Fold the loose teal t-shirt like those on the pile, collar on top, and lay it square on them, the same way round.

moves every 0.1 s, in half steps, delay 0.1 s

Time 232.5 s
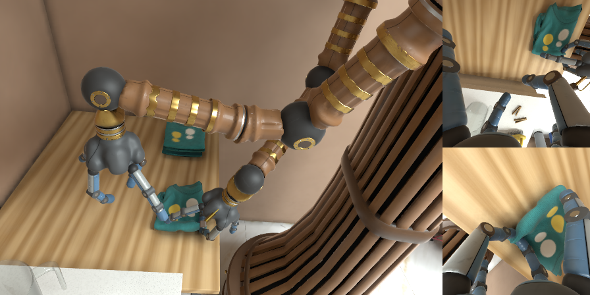C539 R512701398461592508487486598006t500485674i619500675m501511672r382500676e599595467 L458640377500600500557500582042t500531679i646500657m500469678r354500657e561585386

R501502502i496500501r502500501
Ri497500501m499492496
R501502502
hold
R501504502m499491495
hold
hold
hold
hold
R501502502
hold
hold
R501504502
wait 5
L502510506
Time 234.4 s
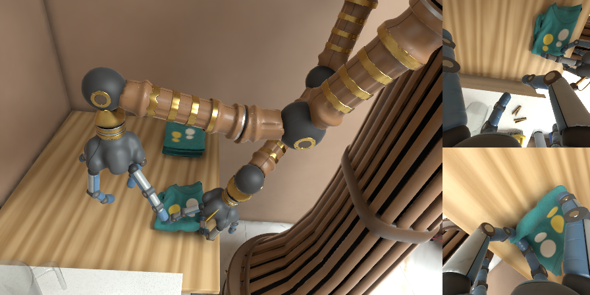C539 R512701398461592508487486598006t500486674i616500677m501511673r384500677e599595467 L458640377500600500557500582042t500531679i646500657m500469678r354500657e561585387

L504524510502500499500
L505532512
L505534512503498500500
L506536513503498500500t500497499i499500501m500504499r501500502
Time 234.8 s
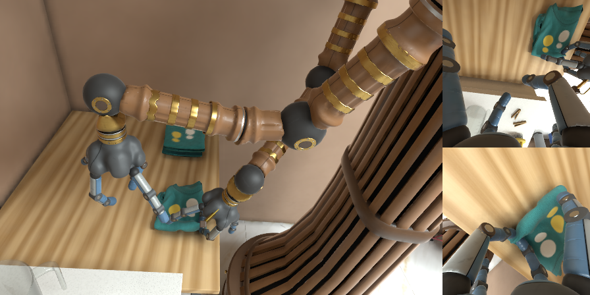C539 R512701398461592508487486598006t500486674i616500677m501511673r384500677e599595467 L458646379501600500557499582042t500531679i646500657m500469678r354500657e561585386

L509538513504500499500t500499500i499500500m500501500r500500501
L510542515503500497500t500497499i499500501m500504499r501500501
L510544515503498497500t500501501i501500499m500499501r501500500
L510544518504498499500r499500499
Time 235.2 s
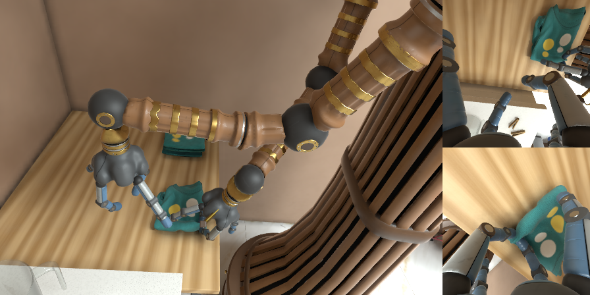C539 R512701398461592508487486598006t500486674i616500677m501511673r384500677e599595467 L460655382503600503556496583037t500529678i646500658m500471678r356500659e562586386

L512544516r497500497
L513542515503498500500t500499500m500500501r497500497
L515544514504498499500m500501500r497500497
L515544514504498499500t500496498i501500499m500506497r497500497
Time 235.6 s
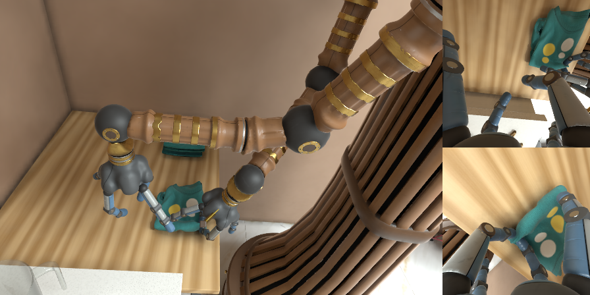C539 R512701398461592508487486598006t500486674i616500677m501511673r384500677e599595467 L462665385504600505555493583040t500529679i644500660m500470679r359500662e563587385

L515542514504498499500t500499500i502500498m500502499r495500496
L516540515504498499500i503500497
L518540514504498499500m500498501
L518538514504500499500m500499501r496500496
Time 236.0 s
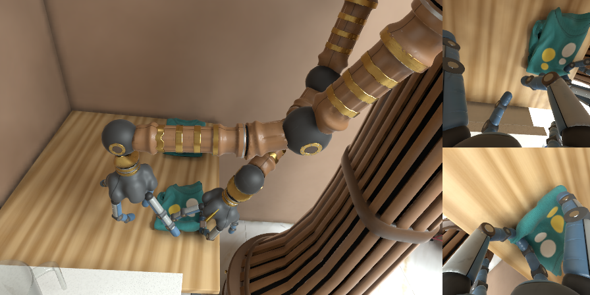C539 R512701398461592508487486598006t500486674i616500677m501511673r384500677e599595467 L465675388505599508553490584035t500528679i643500660m500473678r357500660e564587384

L519536513i504500496r497500497
L521534511502500499500
L525532513
L526528512
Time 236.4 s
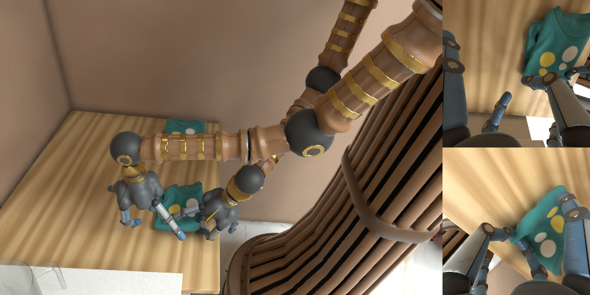C539 R512701398461592508487486598006t500486674i616500677m501511673r384500677e599595467 L469683391507599510553488584036t500528679i643500660m500472679r357500660e566588383

L528526510
L525526507
L522526507e511504501
L518524505e508502503
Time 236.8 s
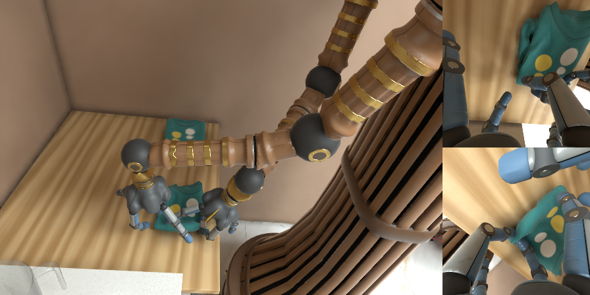C539 R512701398461592508487486598006t500486674i616500677m501511673r384500677e599595467 L474689393507599510553488584036t500528679i643500660m500472679r357500660e570589382

L514522504e503500500
L511522501e499498498
L508520501e498498501
L508518501
